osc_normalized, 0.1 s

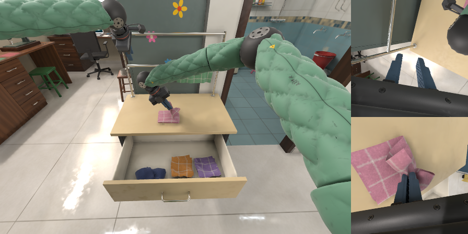R 828 39 873, 2 -56 -83, 3 -83 56, 2. L 886 226 1150, 59 2 -81, -81 -2 -59, 28. Base. Head 0 39. Camera 151 4 1361, 77 0 -64, 0 -100 0

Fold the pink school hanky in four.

[-0.002, 0.025, -0.025, -0.041, 0.003, 0.006, 0.94, 0.000, 0.000, 0.000, 0.000, 0.000, 0.000, 0.49, 0.000, 0.000, 0.000, 0.000, 0.000]
